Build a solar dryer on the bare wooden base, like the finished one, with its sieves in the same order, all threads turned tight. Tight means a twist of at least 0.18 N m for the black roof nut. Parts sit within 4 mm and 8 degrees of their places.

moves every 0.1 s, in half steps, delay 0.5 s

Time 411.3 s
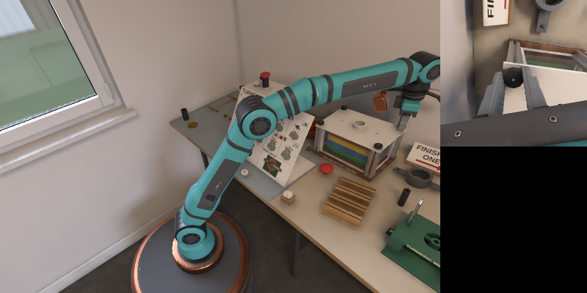C537 R652650440500600501446501416024

hold
hold
hold
R496496499500502500514
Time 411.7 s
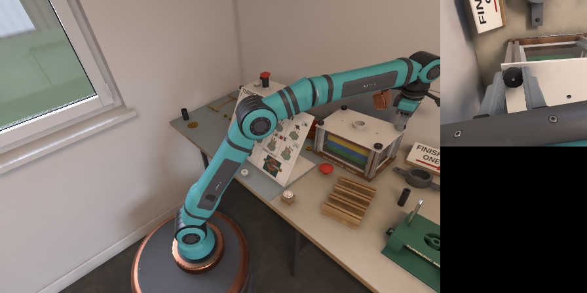C537 R652650440500600502423501437023

hold
hold
hold
R499498502
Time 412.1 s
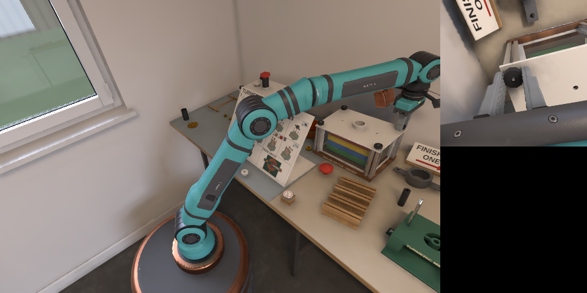C537 R652650440500600501417501444023

hold
hold
hold
R497484501
R496470499
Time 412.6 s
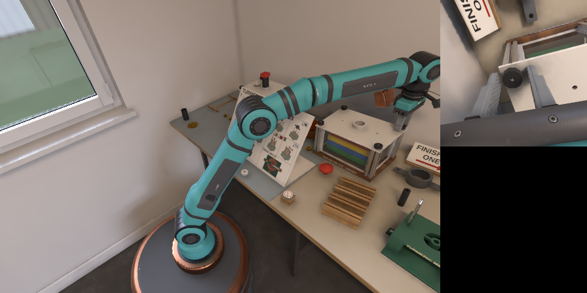C537 R652650440500600501417501445037

R489454498
R478448493501502498500
R451452484500510500500
R422460473500520500500
R390476464500532500500
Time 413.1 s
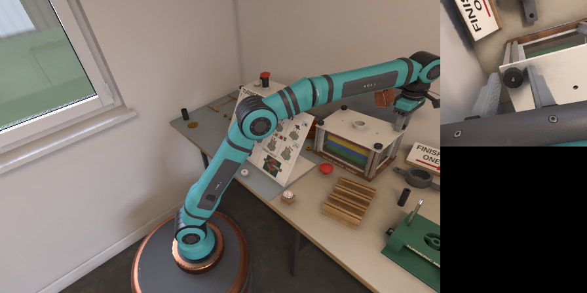C537 R652649440500600501417501445037

R371488454500542500500
R359500451500552500500
R356506450500558500500
R358512451498562499500
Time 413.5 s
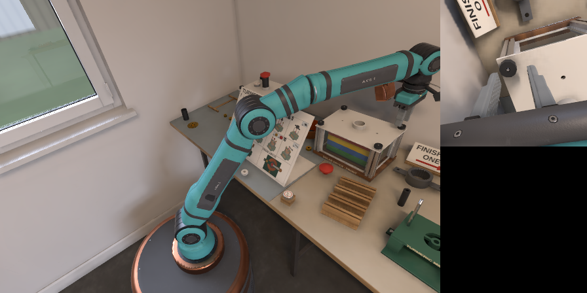C537 R647641438500600502415501448037

R360516451498564500500
R363522452498564502500
R364526452500566502521
R365532454500566502500
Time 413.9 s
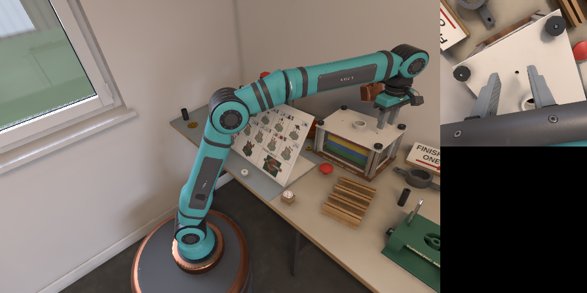C537 R625640430501600502404501472037

R365536452500566500500
R365542453500566500500
R367546454500564500500
R368550455501562502500
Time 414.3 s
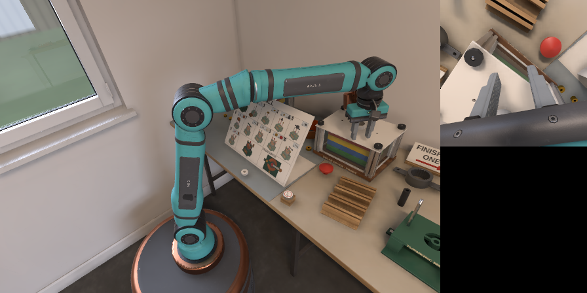C537 R601644422501600500401501511038

R368554453499560503500
R370560454498554501500
R377564456499548501500
R390564464500536500500
